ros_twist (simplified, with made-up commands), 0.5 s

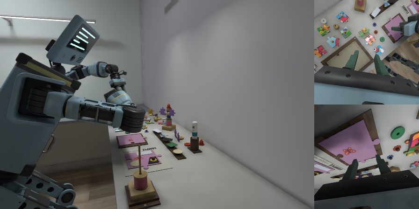R 468 -122 60, 41 -19 -89, 41 91 -1, 53. L 526 146 225, 20 -40 -89, -90 -43 -1, 46. Base. Camera 105 -1024 359, 51 85 -17, 86 -52 -2

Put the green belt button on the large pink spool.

right_twist: {linear: {x: 0.031, y: 0.171, z: -0.009}, angular: {x: 0.01, y: 0.01, z: -0.01}}
right_gripper: {position: 0.056}
left_twist: {linear: {x: 0.000, y: 0.000, z: 0.000}, angular: {x: 0.00, y: 0.00, z: 0.00}}
left_gripper: {position: 0.046}
cmd_vel: {linear: {x: 0.000, y: 0.000}, angular: {z: 0.000}}
